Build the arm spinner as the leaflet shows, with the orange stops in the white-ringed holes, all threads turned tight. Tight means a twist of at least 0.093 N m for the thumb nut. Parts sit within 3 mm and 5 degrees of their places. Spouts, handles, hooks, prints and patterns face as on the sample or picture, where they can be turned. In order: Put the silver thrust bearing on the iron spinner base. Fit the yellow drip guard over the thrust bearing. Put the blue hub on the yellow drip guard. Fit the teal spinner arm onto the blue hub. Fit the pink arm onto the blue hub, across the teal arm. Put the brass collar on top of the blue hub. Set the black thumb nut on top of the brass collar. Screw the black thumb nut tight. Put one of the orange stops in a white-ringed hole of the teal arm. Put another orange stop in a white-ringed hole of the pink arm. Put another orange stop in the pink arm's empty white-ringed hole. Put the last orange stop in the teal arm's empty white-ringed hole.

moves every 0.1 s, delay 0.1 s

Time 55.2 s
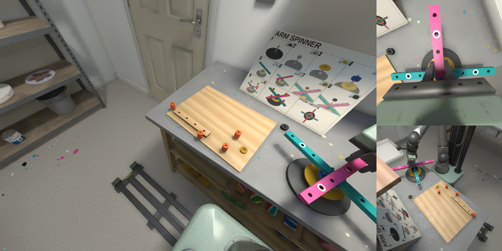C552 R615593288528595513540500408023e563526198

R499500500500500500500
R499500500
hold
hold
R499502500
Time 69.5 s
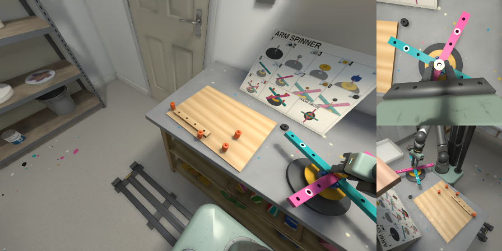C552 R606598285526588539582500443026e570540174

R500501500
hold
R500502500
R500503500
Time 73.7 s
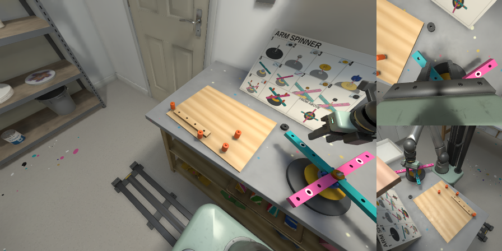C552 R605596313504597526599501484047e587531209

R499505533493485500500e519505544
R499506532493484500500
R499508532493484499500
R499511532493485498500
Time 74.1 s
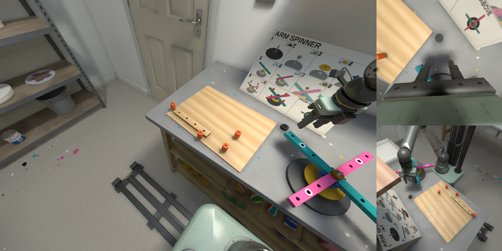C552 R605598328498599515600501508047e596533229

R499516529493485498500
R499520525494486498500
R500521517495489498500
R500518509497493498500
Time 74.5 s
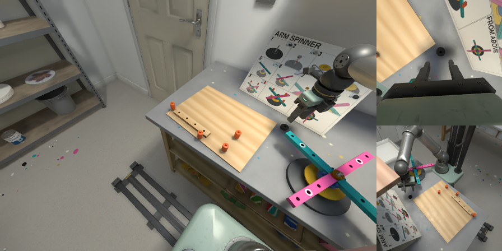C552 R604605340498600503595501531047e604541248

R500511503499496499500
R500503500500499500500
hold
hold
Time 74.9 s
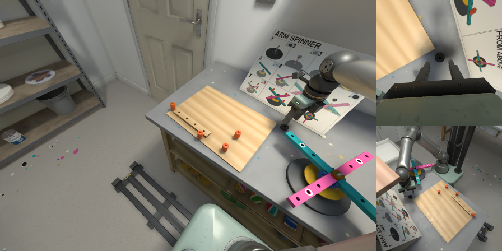C552 R604610343500600500593500538047e606544253

R500509500500495500500
R501519501500491500500
R501523501500492500500
R500522500500494500500
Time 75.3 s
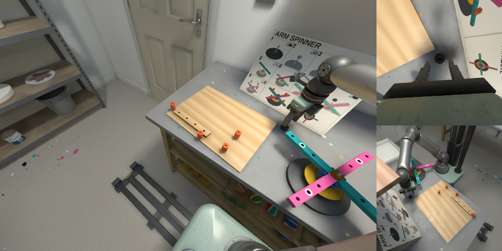C552 R605614343500600500590500544047e608546253

R500518500
R500512500500499500500
R500505500
R500502500
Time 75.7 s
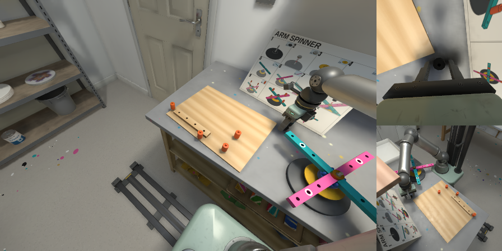C552 R605622343500600500587500549047e610548254

hold
R500500500500500500473
hold
hold
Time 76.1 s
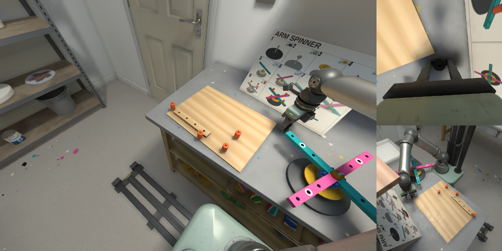C552 R605623343500600500587500549030e610549254

hold
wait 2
R500491499
R500482496500499500500
R500474488500492500500
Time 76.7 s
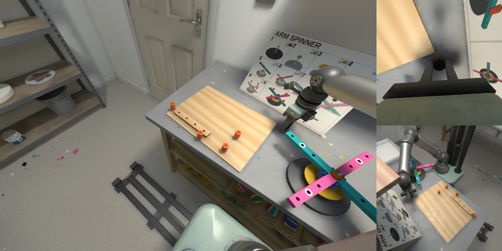C552 R605620343500600500587500549030e610548254

R501471478500486500500
R501473471500483500500
R501476467500482500500
R500479465500482500500
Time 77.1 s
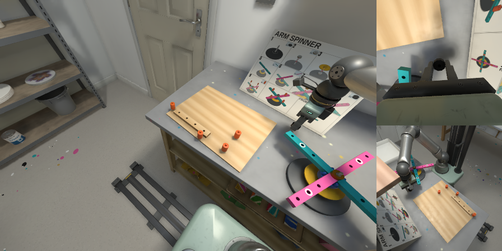C552 R605608332500600500575500567030e608544244

R500481464500482500500
R501483463499482500500
R501483462499482500500
R501483463499482500500
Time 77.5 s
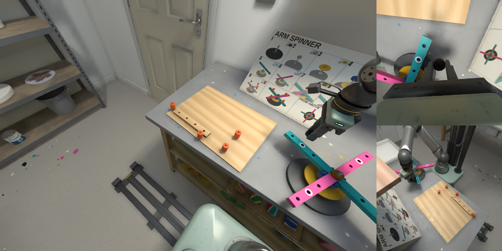C552 R605600316500600500553499585030e607542227

R501484463500482500500
R501485462500482500500e507514465
R501486462499482500500
R501490461499482501500
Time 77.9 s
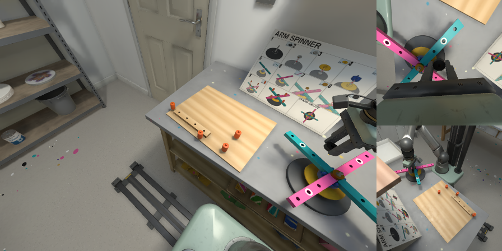C552 R605592299501600501527499596030e609545211

R500495462499483501500
R501505472500487500500
R500512484500492500500e508516486
R500509493499496500500
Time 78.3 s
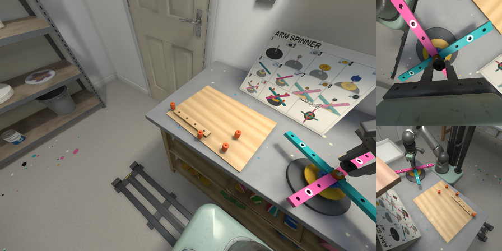C552 R606592285500600501505499600030e611553197

R500504498
hold
hold
hold
R500502501
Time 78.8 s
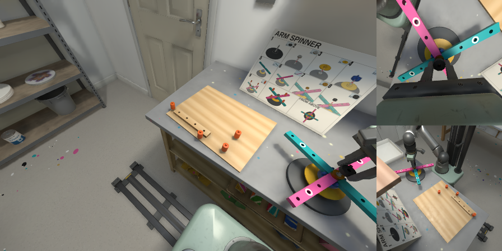C552 R606594284500600500503500600030e613555196

R500504501
R500504500
R500503500
R500503500
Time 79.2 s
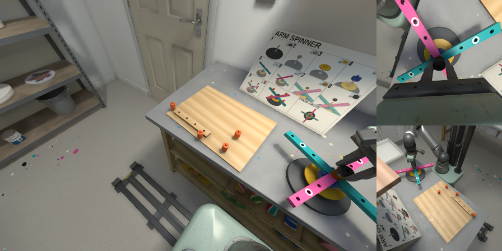C552 R606595284500600500503500600030e613555196

R500503500
R500504500
R500505500
R500500500
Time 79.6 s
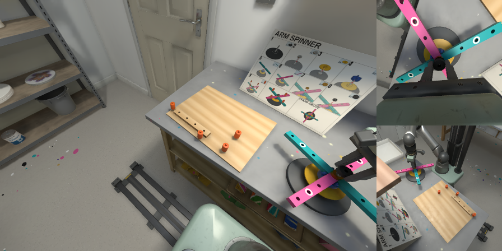C552 R606596284501600500503500600030e613555196

hold
hold
hold
hold
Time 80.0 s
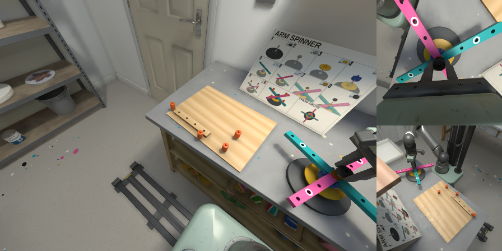C552 R606596284500600500503500600030e613555196

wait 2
R500500500500494500500
R501500500500486500500
R501501500500482500500
R500502499500482500500e507508501
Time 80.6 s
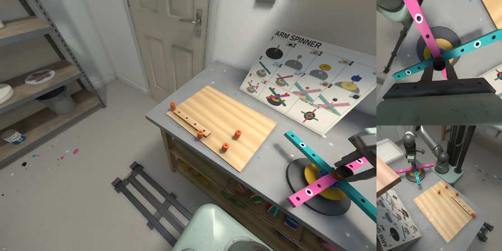C552 R606596284500600500489500599030e614557196

R499502500500482500500e501501499
R500501500500482500500
R500502500500484500500
R500502500500486501500e502503500
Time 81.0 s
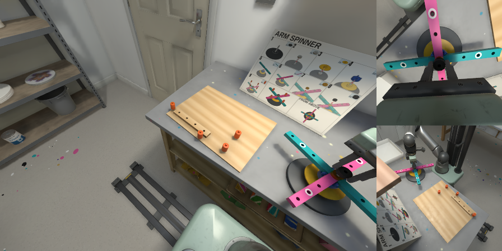C552 R606597284500600500462500592030e617559197

R500502500500491500500e494495497
R500502500e492492496
Re495495497
R500501500
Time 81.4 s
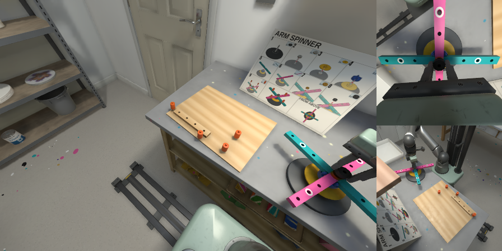C552 R606597284500600500452500588030e616558196

hold
hold
R500501500500524500500
R500501500500547500500
R500501500500554500500e464468494
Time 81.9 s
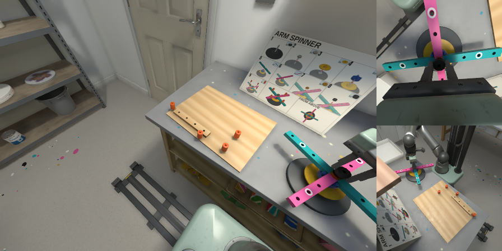C552 R606597284500600500475500597030e612555195

R500501500500555500500
R500501500500555500500e460469500
R500501500500555500500
R500501500500555500500e459473507
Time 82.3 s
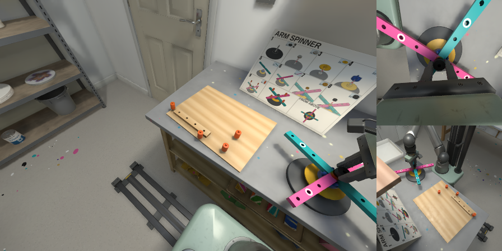C552 R606597284500600500555500583030e595541194

R500501500500554500500
R500501500500554500500e461478513
R500501500500554500500
R500501500500554500500e466484516
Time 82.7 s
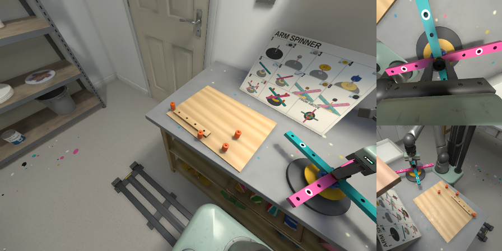C552 R606597284500600500599500514030e577530198

R500501500500554500500
R501501500500554500500e473490516
R501501500500554500500
R501501500500554500500
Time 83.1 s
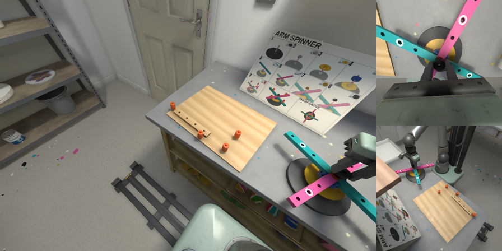C552 R606597284500600500577500436030e563524205

R501501500500554500500e485495511
R501501500501554500500
R501501500500554500500
R501501500500554500500
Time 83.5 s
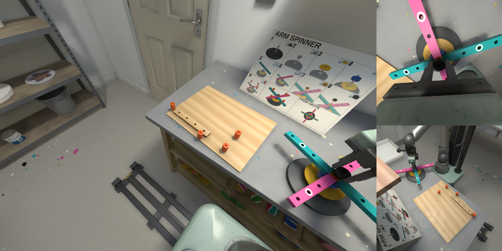C552 R606597284500600500504500400030e556521211

R501501500501554500500e493499504
R501501500500555500500
R501501500500551500510
R501501500500531500500
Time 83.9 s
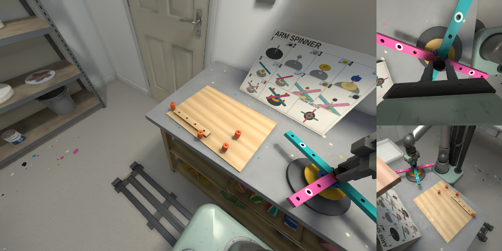C552 R606597284500600500429500430030e551520214

hold
hold
R500500500501496500500
R500500500500477499500
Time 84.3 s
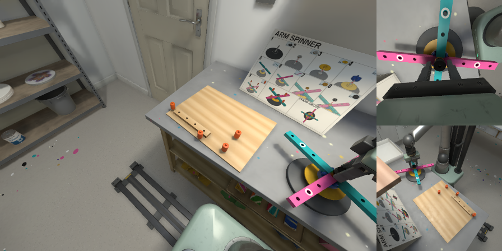C552 R606598284500600500418500443040e550520215

R500500499500456499500e507501493
R499500500500447500500
R500500500500446500500
R500500500500445500500e510503492
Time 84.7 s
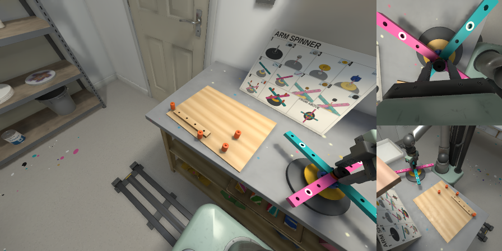C552 R606598284500600500470500405040e552521213

R500500500500445500500
R500500501500445500500e514504491
R500500500500446499500
R500500500500446499500
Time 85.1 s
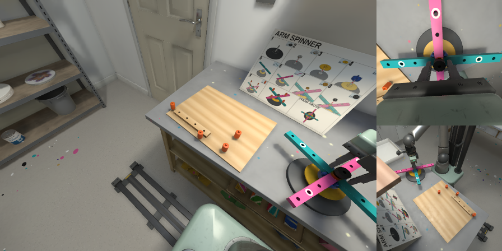C552 R606598284500600501551501414040e557522209

R500500500500446500500e521506488
R500500500499446500500
R500500500500446500500e529512484
R500500500500445500500
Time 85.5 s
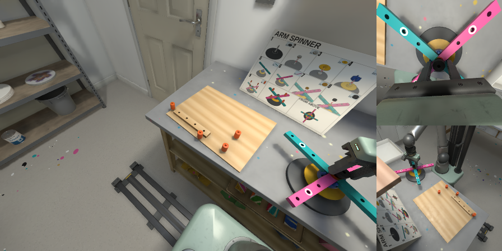C552 R606598284500600500598500480040e566525204

R501500499500446500500e536517484
R499500500500446499500
R500500500500446499500e541523487
R499500501500446500500
